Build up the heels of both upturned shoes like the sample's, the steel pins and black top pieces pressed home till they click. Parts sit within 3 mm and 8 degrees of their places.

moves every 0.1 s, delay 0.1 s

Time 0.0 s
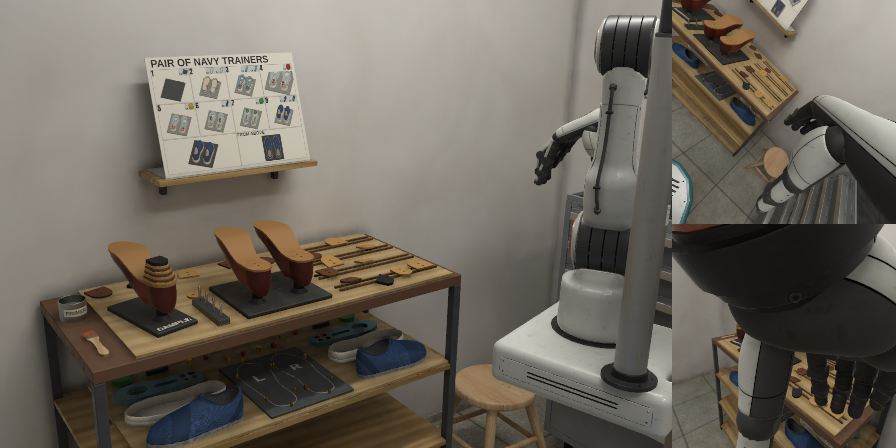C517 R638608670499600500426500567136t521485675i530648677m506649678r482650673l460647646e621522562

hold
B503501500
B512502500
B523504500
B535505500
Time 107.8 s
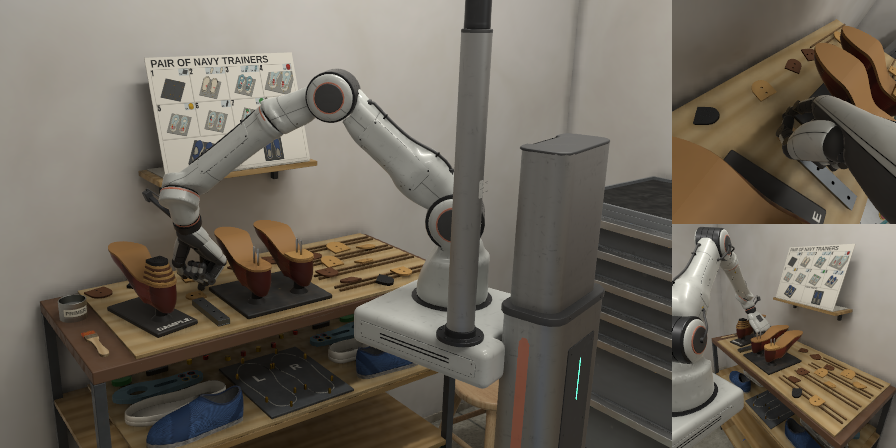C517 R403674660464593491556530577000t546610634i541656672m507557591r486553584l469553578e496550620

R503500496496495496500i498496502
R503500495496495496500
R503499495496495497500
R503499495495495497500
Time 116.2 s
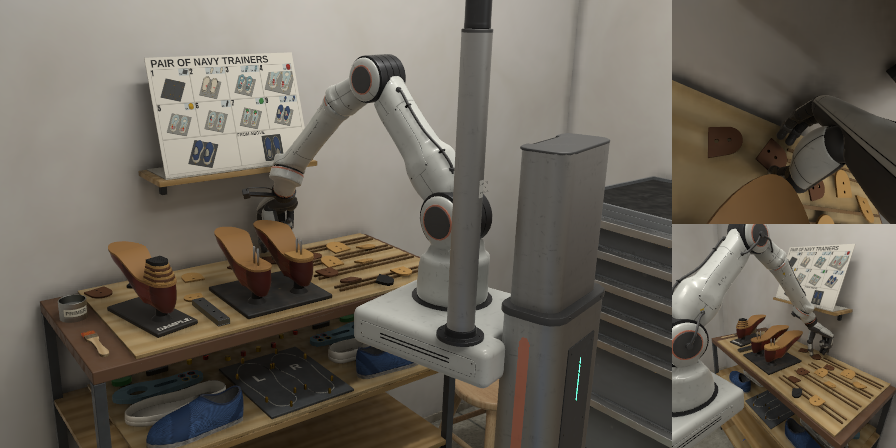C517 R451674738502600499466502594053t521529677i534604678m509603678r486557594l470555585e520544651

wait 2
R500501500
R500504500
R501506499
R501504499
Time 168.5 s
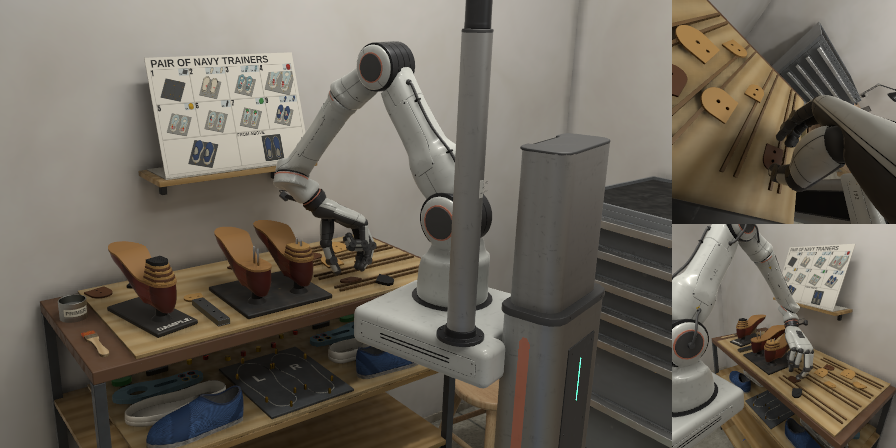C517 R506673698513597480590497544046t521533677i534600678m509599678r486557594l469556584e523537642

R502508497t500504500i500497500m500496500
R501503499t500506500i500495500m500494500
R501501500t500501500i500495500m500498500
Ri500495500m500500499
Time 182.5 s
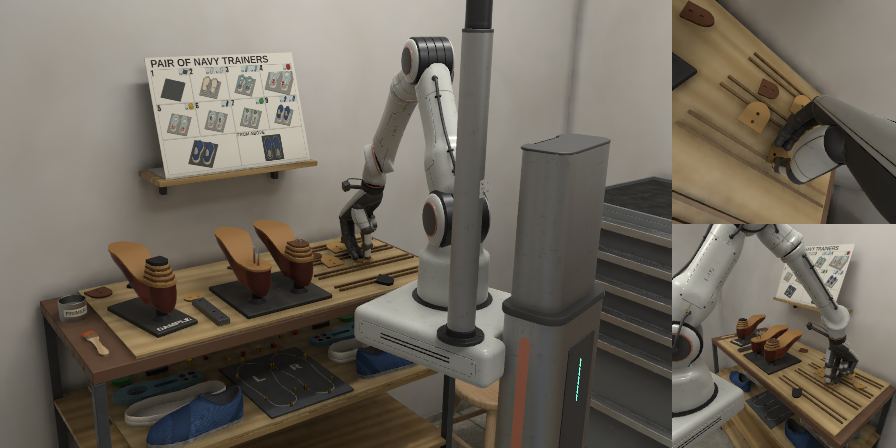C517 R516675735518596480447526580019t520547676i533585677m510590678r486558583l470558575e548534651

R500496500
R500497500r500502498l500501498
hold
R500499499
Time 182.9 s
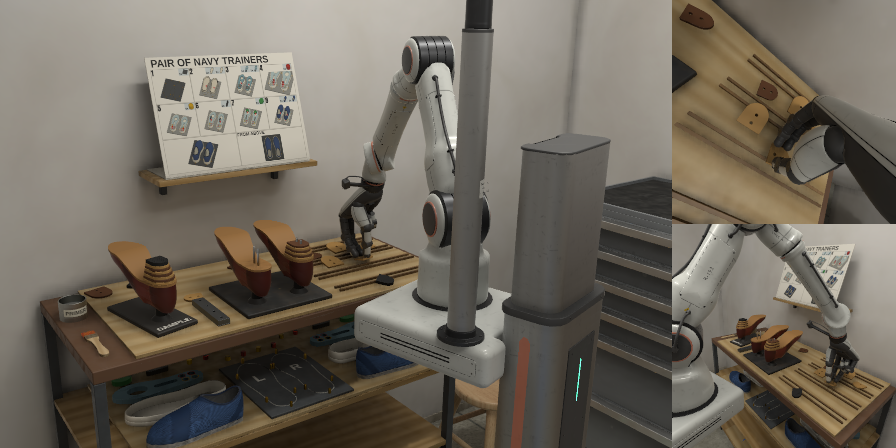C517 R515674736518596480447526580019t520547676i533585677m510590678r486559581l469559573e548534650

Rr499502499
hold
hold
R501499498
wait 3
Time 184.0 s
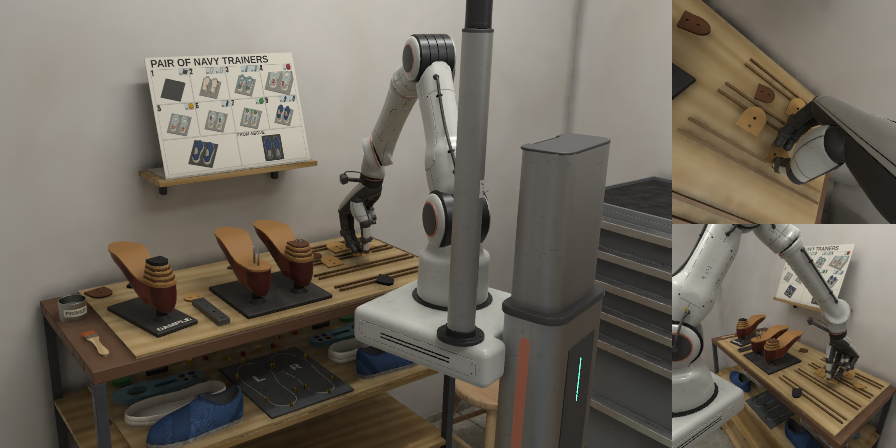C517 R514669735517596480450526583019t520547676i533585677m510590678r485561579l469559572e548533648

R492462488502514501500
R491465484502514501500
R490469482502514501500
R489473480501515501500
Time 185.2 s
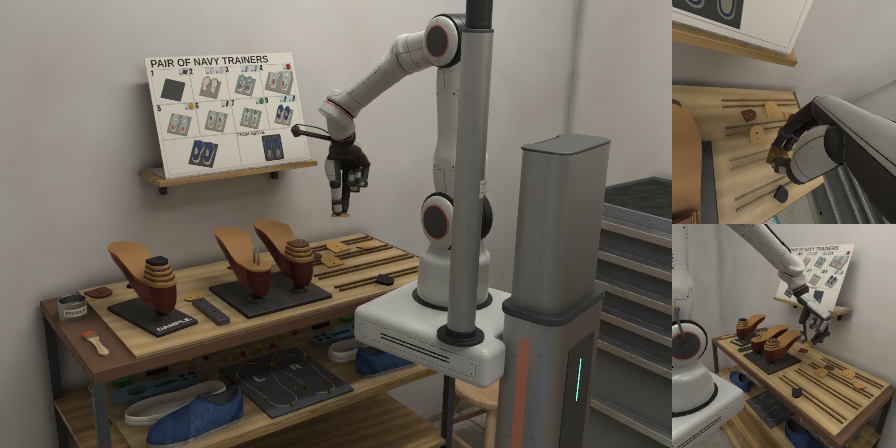C517 R497633708498599488526512596019t520547676i533585677m510590678r485561579l469559572e556522611

R475486460503526499500
R472489457502527498500
R470494455502528498500
R469500456501528497500
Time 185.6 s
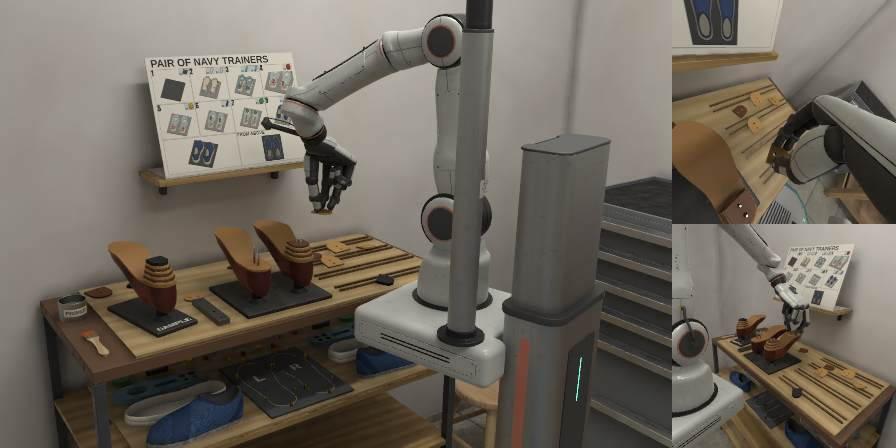C517 R485627690496600497563505578019t520547676i533585677m510590678r485561579l469559572e551522612

R470508458501527497500
R474515464500524497500
R484518477499516498500
R493516490498509499500
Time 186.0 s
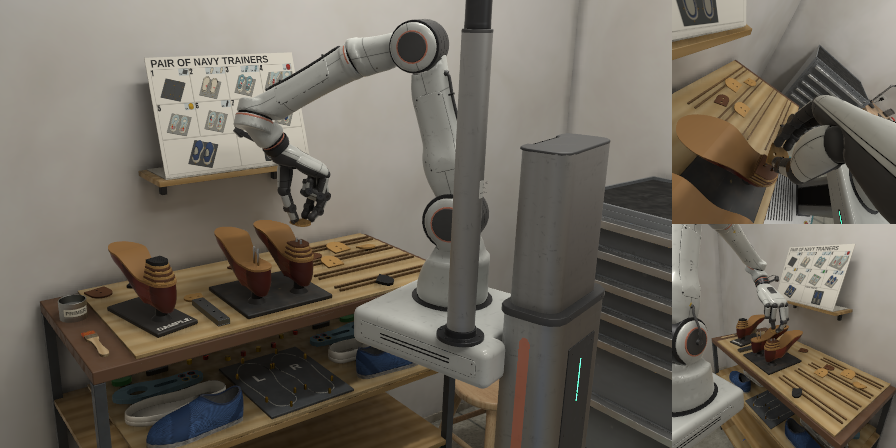C517 R474632675500600502586499552019t520547676i533585677m510590678r485561579l469559572e536526617

R500509497
R501503499
hold
hold
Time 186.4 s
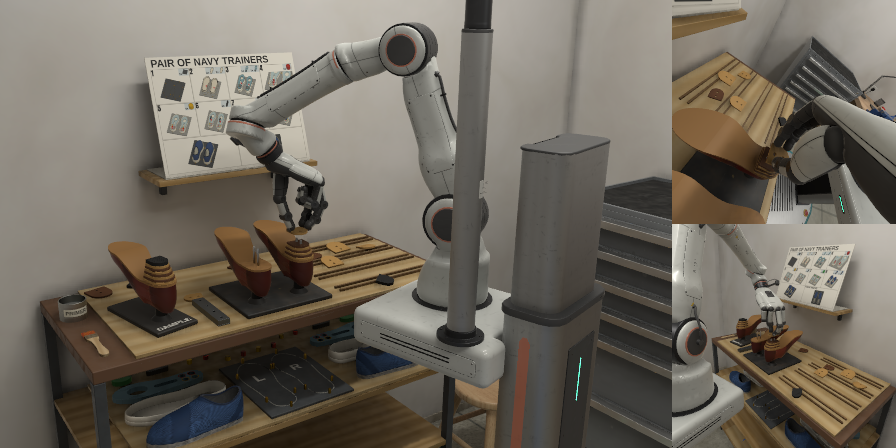C517 R474635675500600500587500549019t520547676i533585677m510590678r485561579l469559572e533526618

hold
hold
R502500500
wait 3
R501503501501501500500
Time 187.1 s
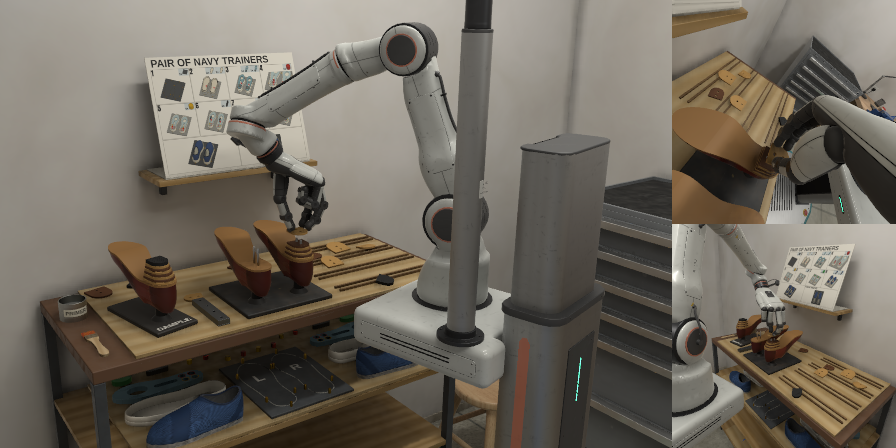C517 R474635675500600500587500549019t520547676i533585677m510590678r485561579l469559572e534526618

R501506501
R501507501
R501506500
R502505500500500501500
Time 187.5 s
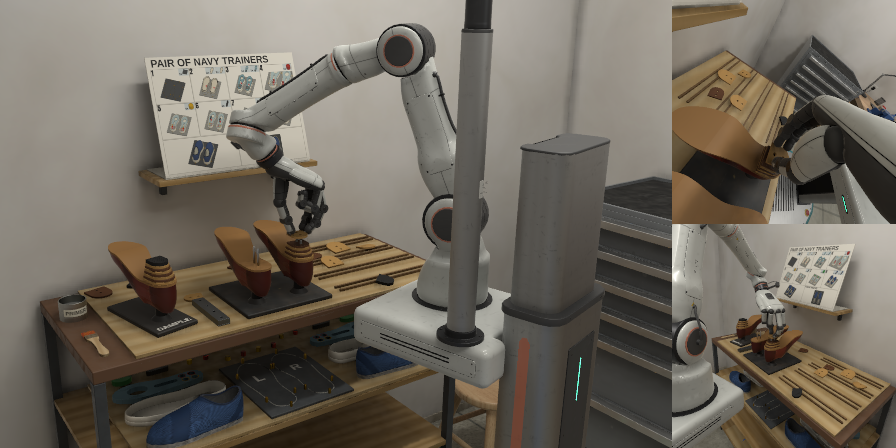C517 R474638675500600500588499548019t520547676i533585677m510590678r485561579l469559572e532527619

R502503500
R503502500
R502502500
R501503500
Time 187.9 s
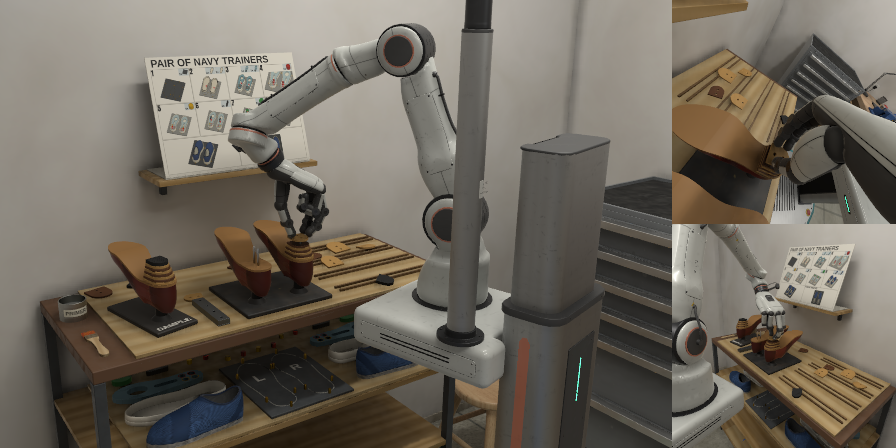C517 R474639675500600501588500548019t520547676i533585677m510590678r485561579l469559572e532527619

R501504500
R501504500
hold
hold
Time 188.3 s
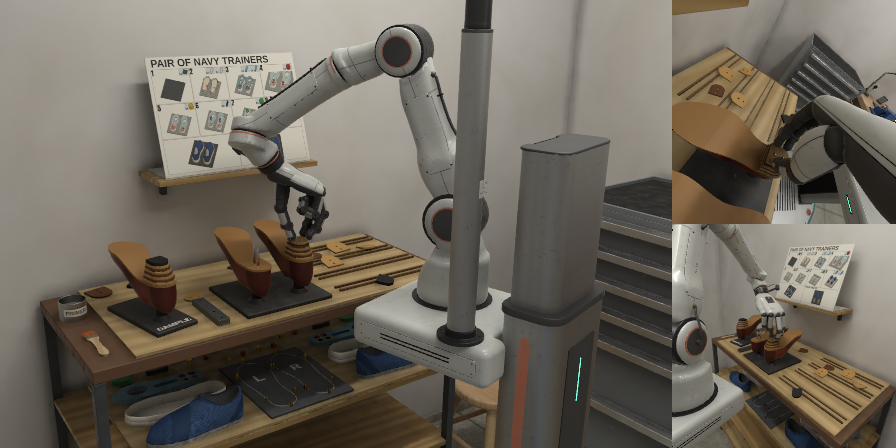C517 R474641675500600500588500548019t520547676i533585677m510590678r485561579l469559572e532527619

hold
R502500500
R501502500
Rt502508498i500500499m499495498r500499502l501499502
R501500500t501499499i500505500m499499499r500499506l501498504
Rt501494500i500508501m499503500r501495510l501497510
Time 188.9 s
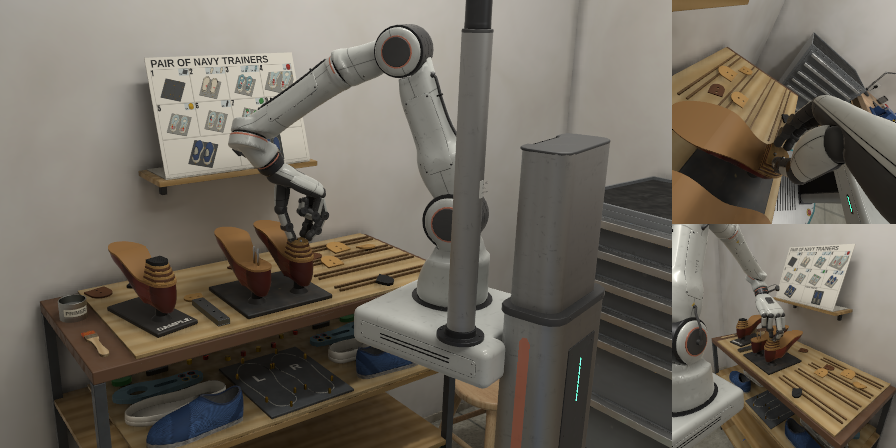C517 R474641675500600500588500548019t520547676i533585677m509590678r485560581l469559573e531527619

Rt501493500r500497511l501498506
Rt501493501l500499503
Rt500497500r500501504l500500502
R501499500r500501502
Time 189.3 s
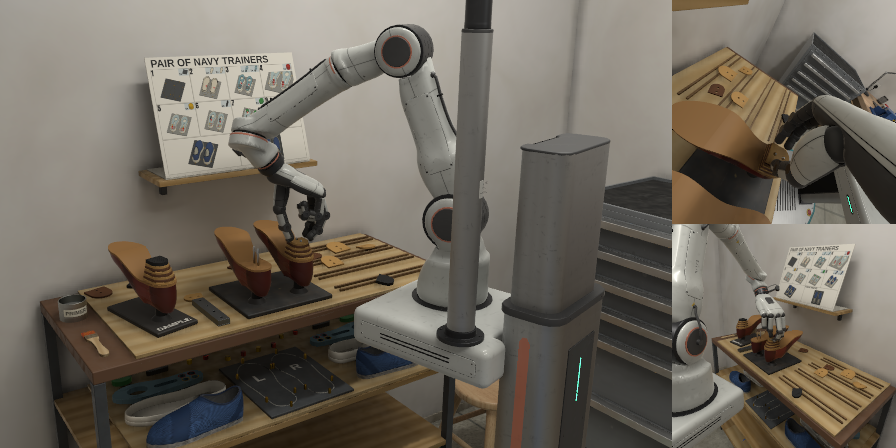C517 R474641675500600500588500548031t521541676i533592678m509593678r486556592l469556580e531527619

Rl501500502
Rr500500501l501500502
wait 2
R501494500l500499501
R503488500500501500500
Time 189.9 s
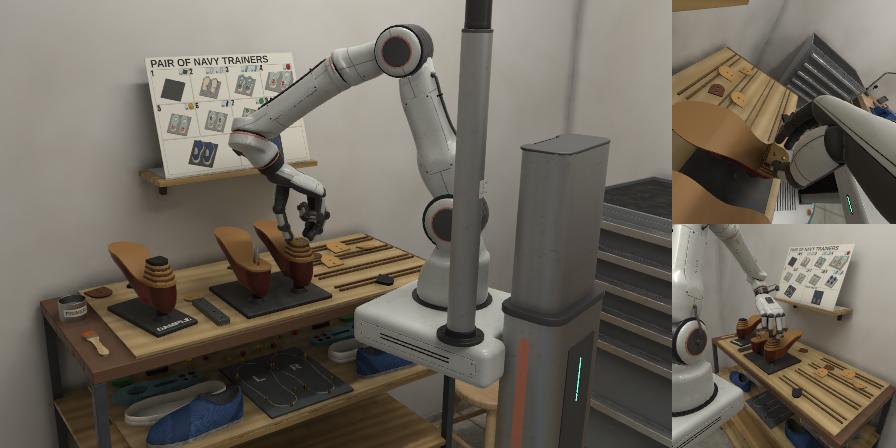C517 R474641675500600501588500548032t521540676i533593678m509593678r486557594l470556584e532527619

R510484503500504501500
R518485506500508501500i500501500m500501500
R531492511500513502500
R541502514501517503500
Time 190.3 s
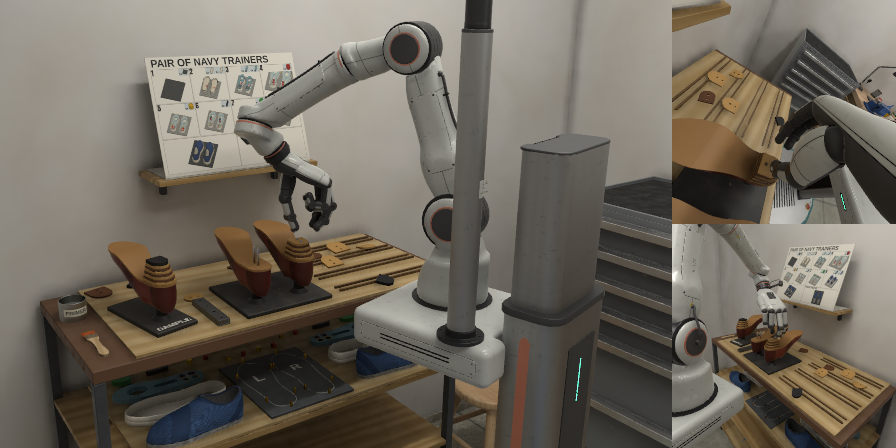C517 R482635678498600501593502537032t521540676i533593678m509593678r486557594l469555584e538525618

R545512515501520504500
R545520515501522504500
R542526513501521503500
R541528512502521503500
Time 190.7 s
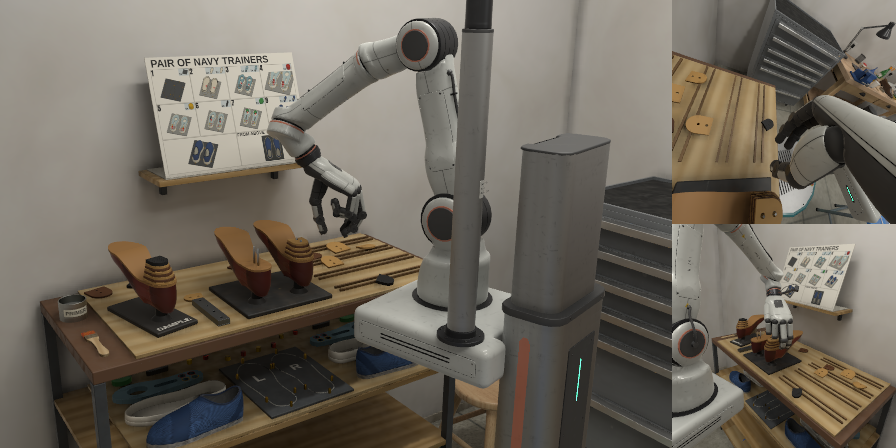C517 R501644684492600504599508506033t521540676i533593678m509594678r486557594l469555584e543524620

R540528511502520503500
R540528510502518502500
R540528510502515501500
R540527510502513501500
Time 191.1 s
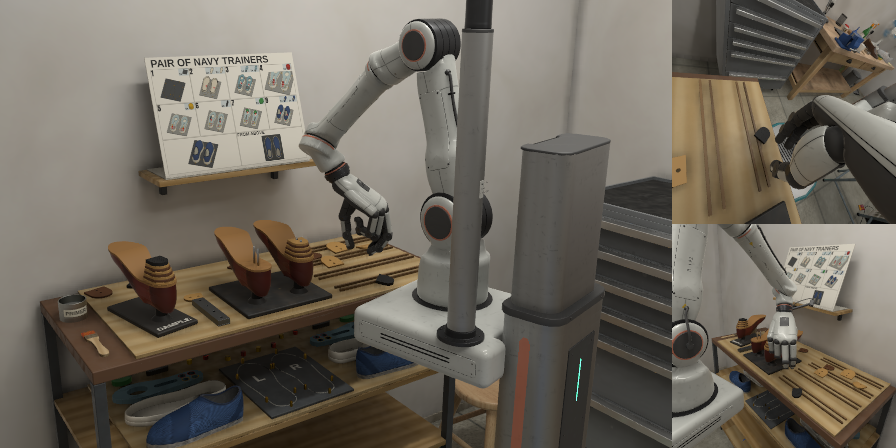C517 R516655689489599509597512481033t521540676i533593678m509594678r486557594l469555584e544525623

R536525509502509501500
R531524508501504500500
R519519506
R508513503
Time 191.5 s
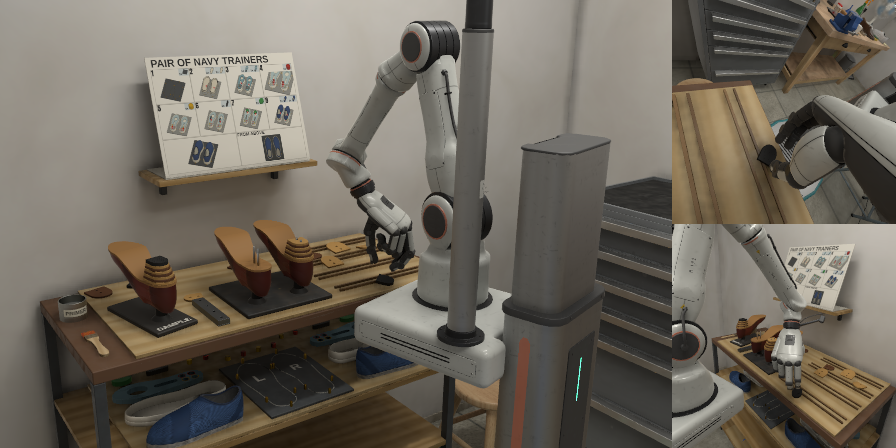C517 R530666693488599511594515470033t521540676i533594678m509594678r486557594l469555584e545526629

R501506501
hold
R500499500
hold
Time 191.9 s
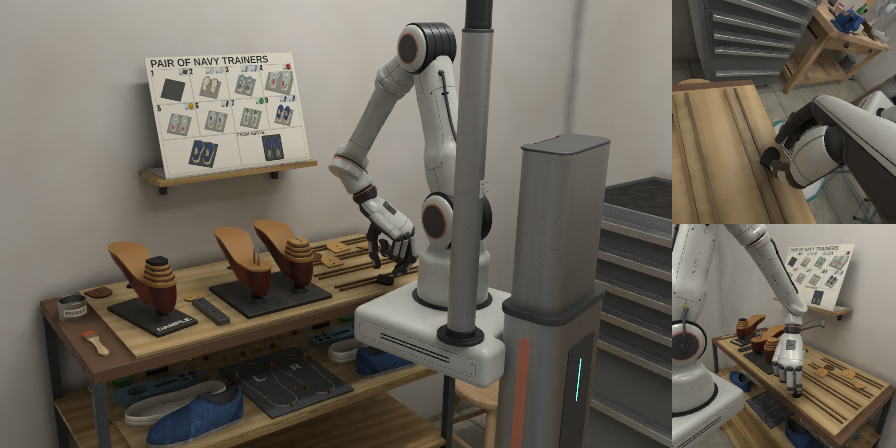C517 R531669694489599512595514471033t521540676i533594678m509594678r486557594l469555584e544527631

hold
R500502500501501499500
R499506500502501498500
R497511499503501497500
R497514499504502497500
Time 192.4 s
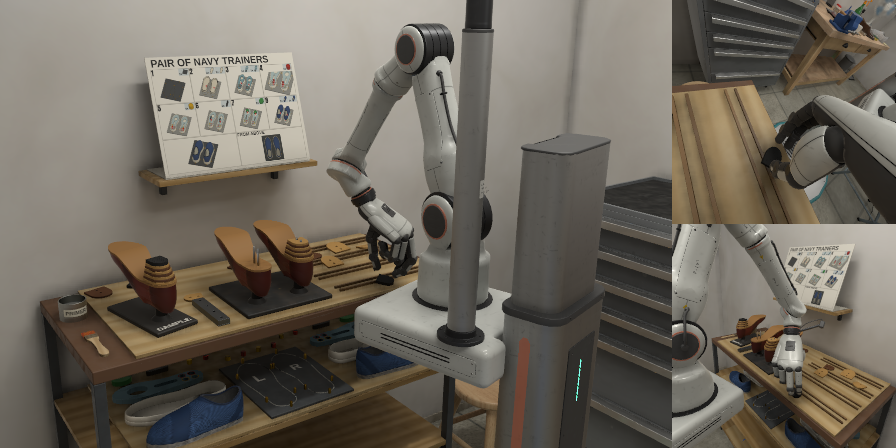C517 R531671694491599514595512470033t521540676i533594678m509594678r486557594l469555584e543527632

R498512500503501498500
R500508501t500502501i500497500m500496500
R500503501t500504501i500495500m500494500
R500501500500500500500t500499500i500495500
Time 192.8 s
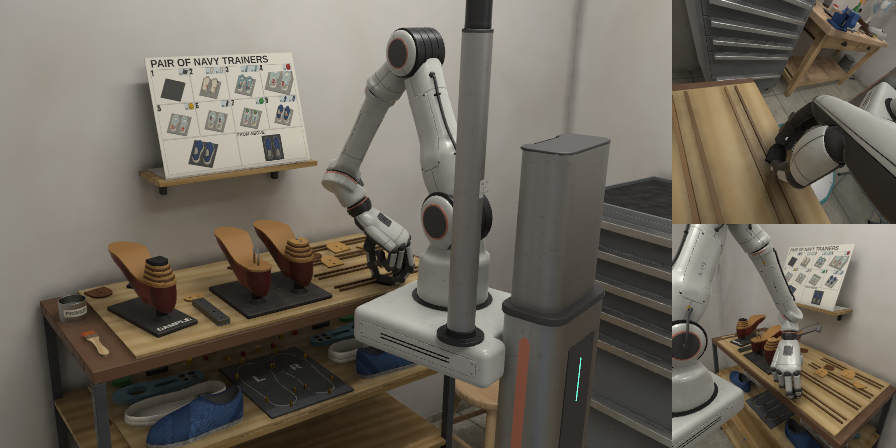C517 R530675694494598517595511469030t521540677i534591678m509593679r486557594l469555584e539529636

Ri500494500m500499499
Ri500494500
Ri500494500
R500501500i500493499
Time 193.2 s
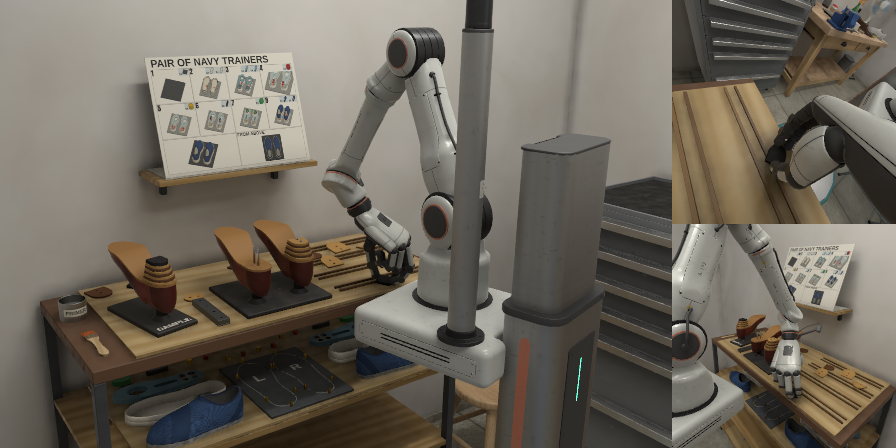C517 R531675694495598517595510469030t521539676i534587679m509592678r486557594l469555584e539529636

Ri500492499
Ri499497499
Rt501506499i499496498m500497499r500500498l501500499
R499501501t501508499i499496498r500500496l501501497
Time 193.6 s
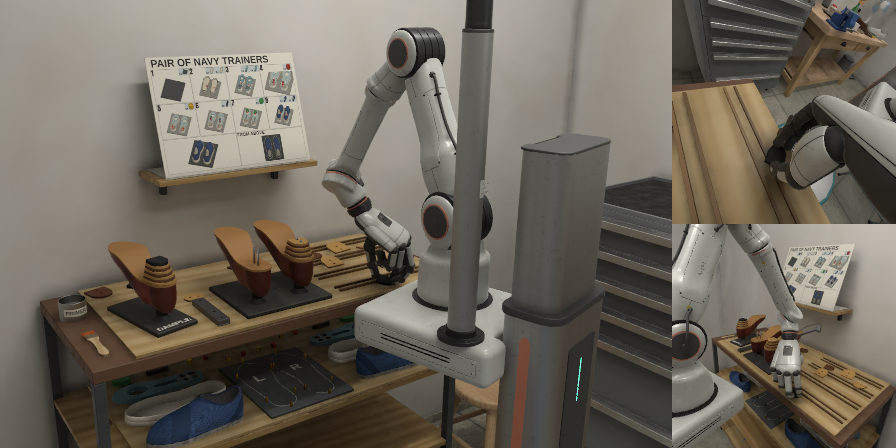C517 R531675694495598517595510469029t521538676i534585679m509592678r486557594l469555584e539529636

R499500500t501507499i499495498r500500496l501501496
R500499500t501507499i499494499m500497499r500500496l501501496
R500498500r500500496l501501497
R500498500t500505499i499494499m500497499r500500496l500501497
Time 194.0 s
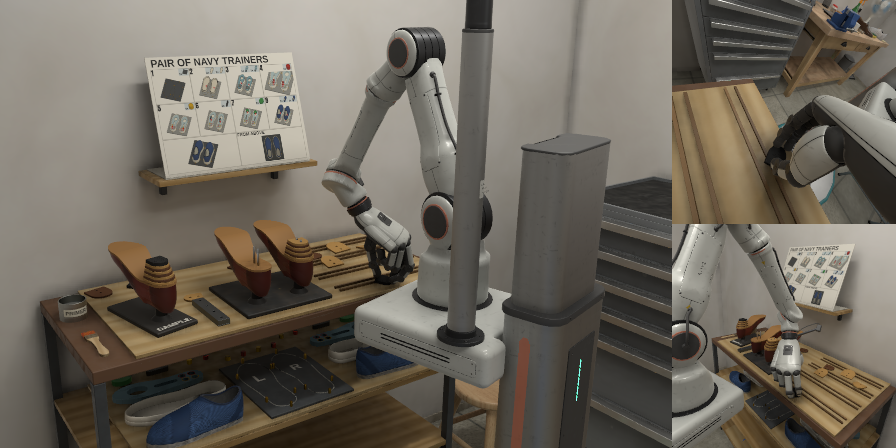C517 R530675694495598517595511469021t522543676i534583678m509589677r486557589l470557579e539529636

R500497499t500506498i499495498r500501496l500501497
R501496499t501507498i499495498m500497499r500501496l500501497
R501495499t501508498i499495498r500501496l500501497
R501495499m500497499r500501496l500501497
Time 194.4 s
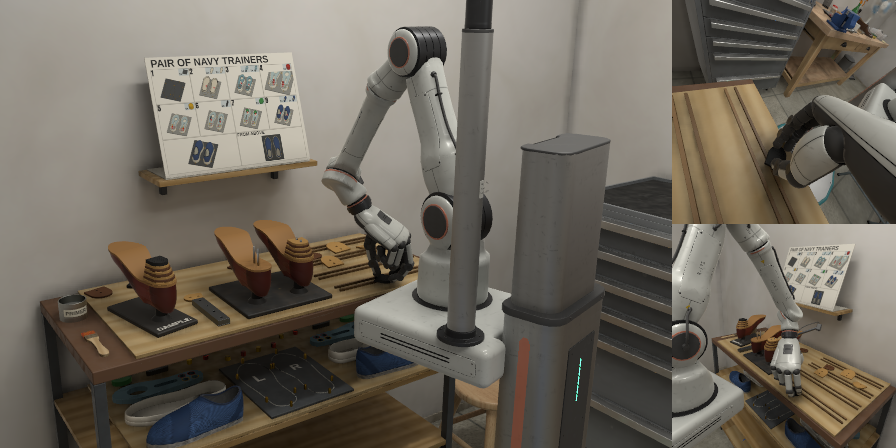C517 R530673694494598517595511469021t521543676i534582678m509588677r486558584l469558575e540529635

R500497499l500501497
Rr499502498
Rt502508498r499502498
hold
R500499499
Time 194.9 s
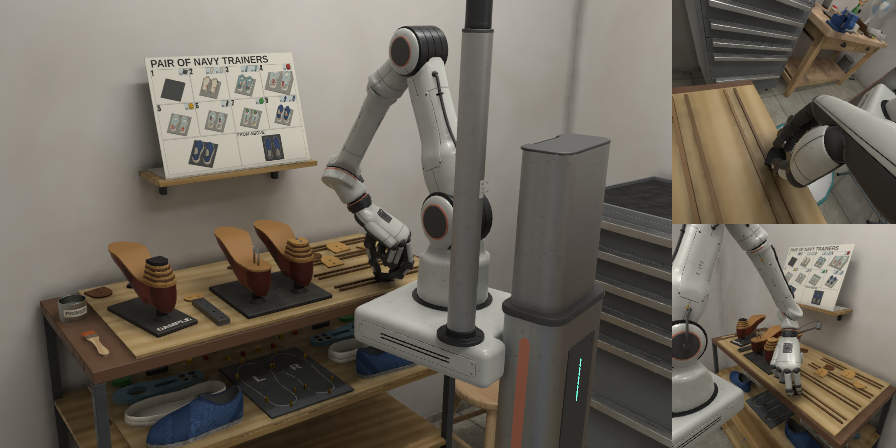C517 R530673694495598517595511469020t521543676i534582678m509588677r486560580l469559573e540528634

R498494497500501500500
R493488494500503500500
R481480488498508500500
R469475484496513499500
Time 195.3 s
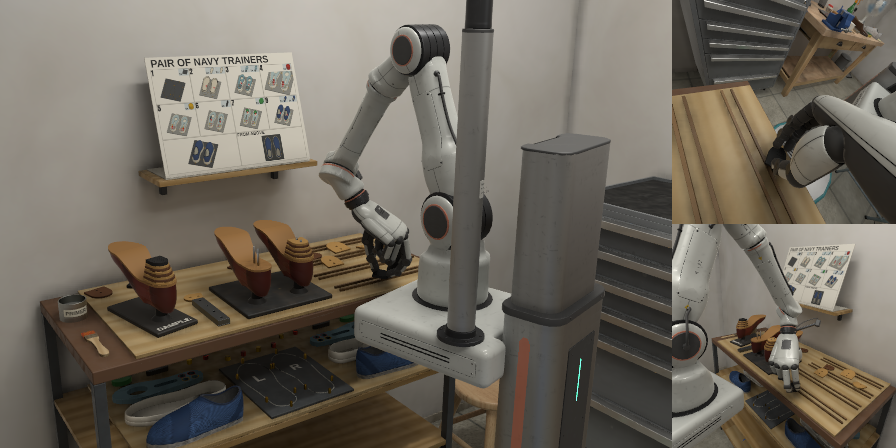C517 R528669692495598517593510466020t521543676i534582678m509588677r486560580l469559572e541528632

R463469484495517499500
R461465485494520500500
R461463487493522501500
R462462488493522501500
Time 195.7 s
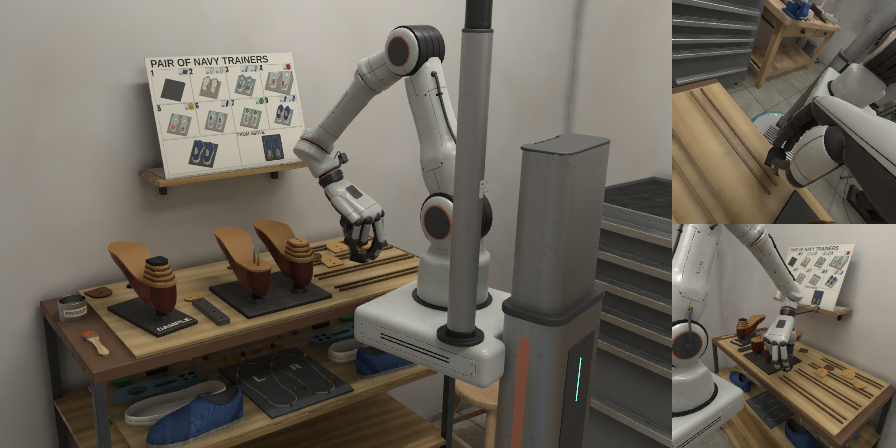C517 R510653684501600509578505438020t521543676i534582678m509588677r486560580l469559572e537528632

R461462489494521502500
R460463489495519502500
R459467488496514502500
R457472488497510502500
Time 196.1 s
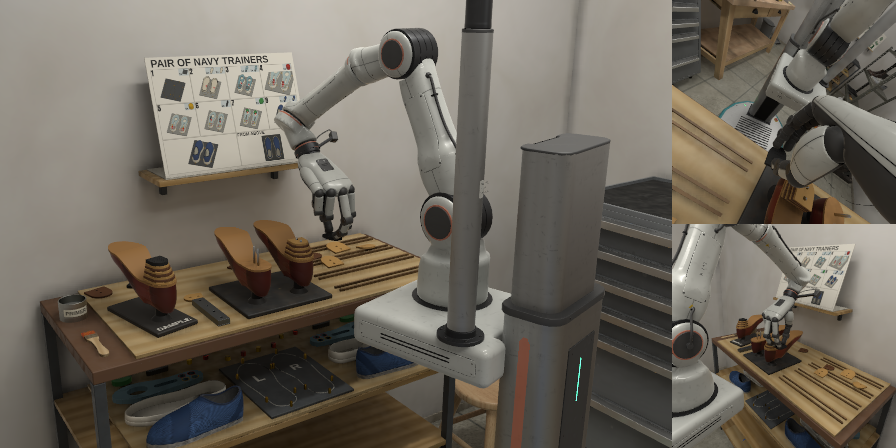C517 R494638679501600503560501420020t521543676i534582678m509588677r486560580l469559572e535530634

R457481487
R462491487499502501500
R475501491
R489507496
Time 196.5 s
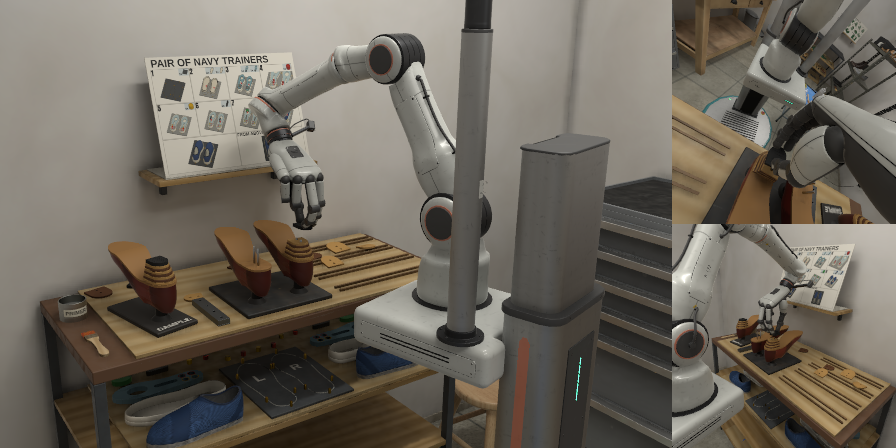C517 R477632674501600500554500416020t521543676i534582678m509588677r486560580l469559572e528532635

R498506499
hold
hold
R502503500
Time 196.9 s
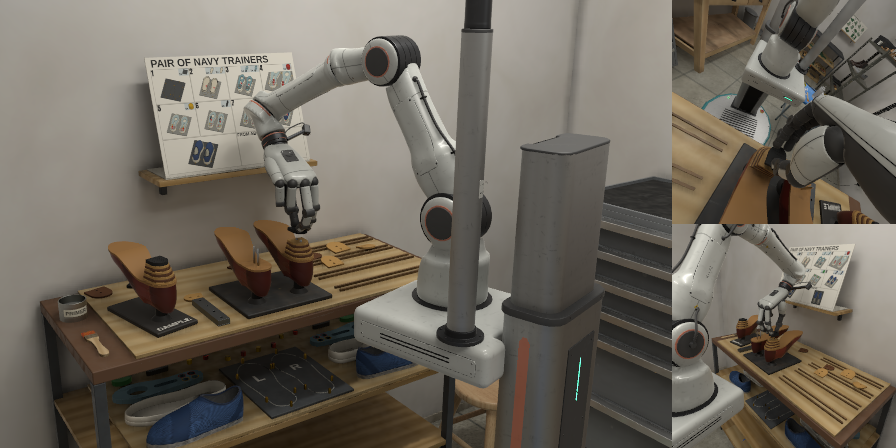C517 R475634673500600500554500416020t521543676i534582678m509588677r486560580l469559572e527533636

R502506501
R502507501500499500500
R501507501
R501505499
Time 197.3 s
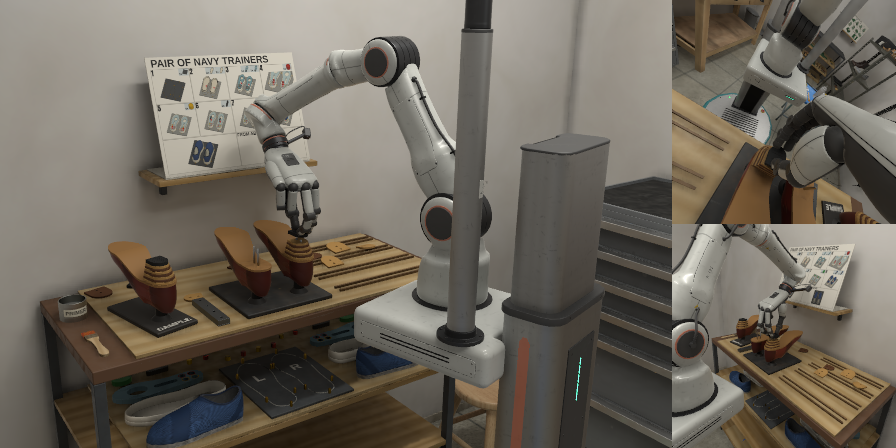C517 R475637674500600500555500416020t521543676i534582678m509588677r486560580l469559572e526534636

R501503498
R501502498500500501500
R501502499
R501502499
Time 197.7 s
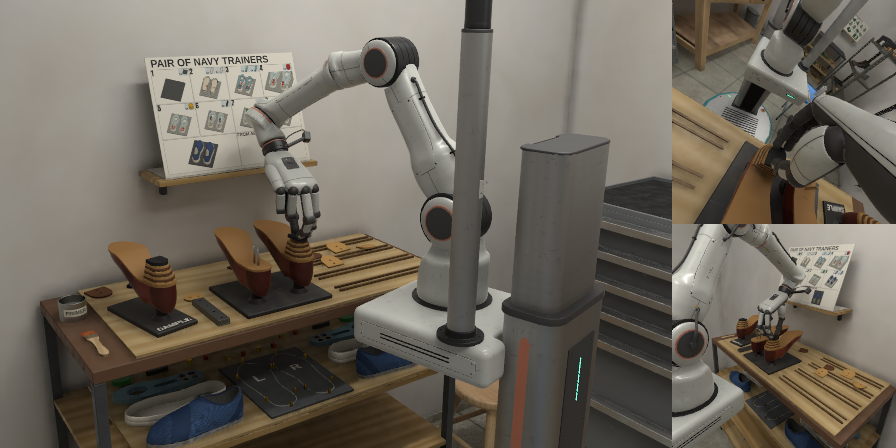C517 R475638673499600500555500416021t521543676i534582678m509589677r486560580l469559572e526534636

R502503500
hold
R501502500
hold
hold
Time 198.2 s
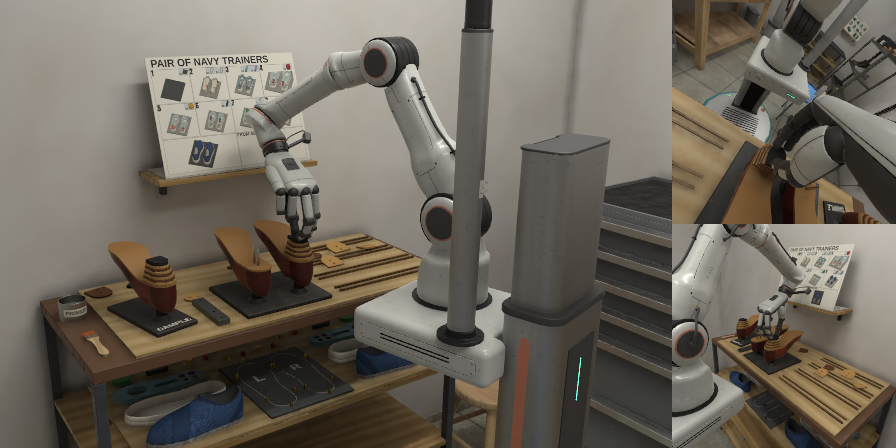C517 R475639673499600500555501416021t520543676i534582678m509589677r486560580l469559572e525534637

R501500500500504500500
R501499500500507500500
R502499500499505500500
R502500500
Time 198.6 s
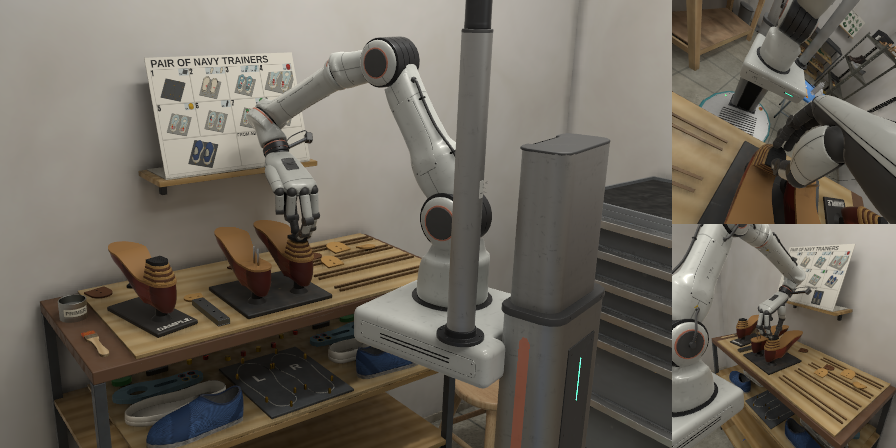C517 R475639673500600500549500413021t520543676i534582678m509589677r486560580l469559572e526534637

R501503500
R501505500
R501508500
R501512500
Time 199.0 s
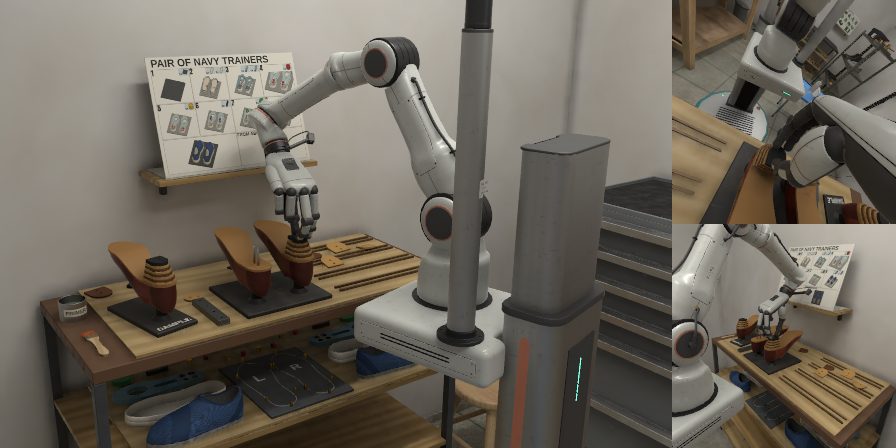C517 R475639673500600500549500413021t520543676i534582678m509589677r486560580l469559572e526534637

R501515500
R501518500
R501520500
hold
